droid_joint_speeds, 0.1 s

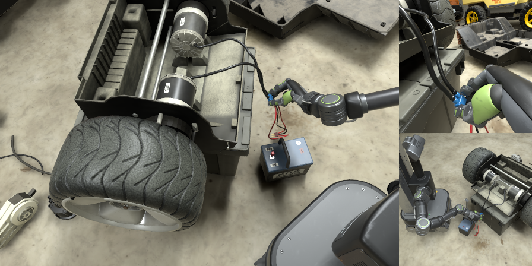R joints 113 81 46 131 17 51 -31, 515 -176 285, 55 50 -67, 66 -75 -2, 13, tips 15 30 113, 26 60 112, 7 59 115, -12 48 55, -26 46 51. Torso joints 123. Camera 172 295 1119, 42 -23 -88, -63 -77 -10

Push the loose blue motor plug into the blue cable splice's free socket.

[-0.04, -0.13, -0.01, -0.04, -0.01, 0.09, 0.07, 1.00, 0.000, 0.000, 0.000, 0.000, 0.000, 0.000, 0.000, 0.000, 0.000, 0.000, 0.000, 0.000, 0.000, 0.000, 0.000, 0.000]
